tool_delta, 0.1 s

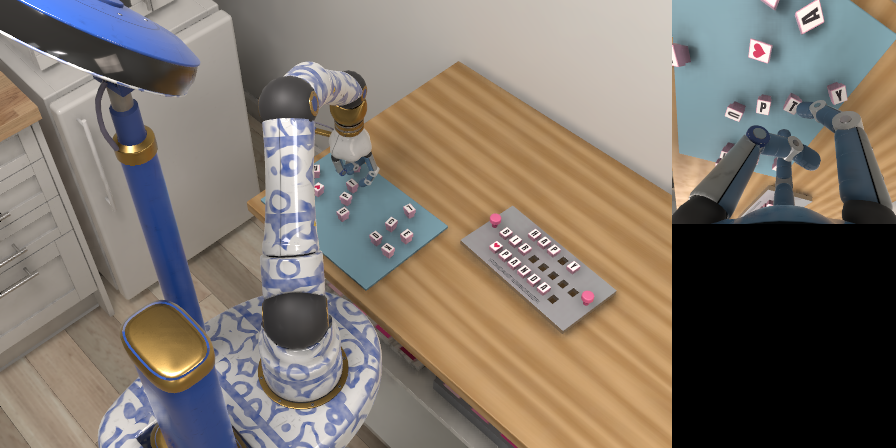R -32 1452 1355, 0 100 0, 80 0 60, 36, tips 0 29 102, 22 12 147, -21 12 146. Base. Camera 1513, -3 76 65, 100 5 0

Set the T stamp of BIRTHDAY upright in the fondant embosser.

R509498504500500497499t500499499i500500500m499500500 B500500500
